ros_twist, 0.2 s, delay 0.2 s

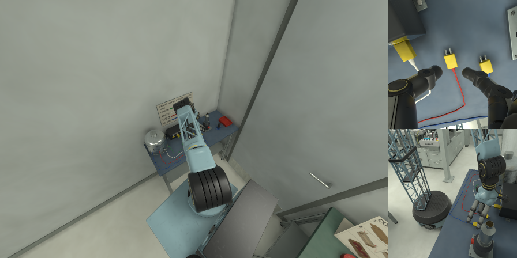R 658 -552 67, 6 -3 -100, -58 -81 -1, 36, tips 0 -31 175, 30 124 157, 0 29 178, -30 124 157. Camera -6 146 1220, 45 -48 -75, -72 -69 0

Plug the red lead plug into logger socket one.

twist: {linear: {x: 0.003, y: 0.003, z: -0.086}, angular: {x: 0.00, y: 0.00, z: 0.00}}
gripper: {position: 0.036}
thumb: {thumb_x: 0.000, thumb_y: 0.000, thumb_z: 0.000}
index: {index_x: 0.000, index_y: 0.000, index_z: 0.000}
middle: {middle_x: 0.000, middle_y: 0.000, middle_z: 0.000}
ring: {ring_x: 0.000, ring_y: 0.000, ring_z: 0.000}
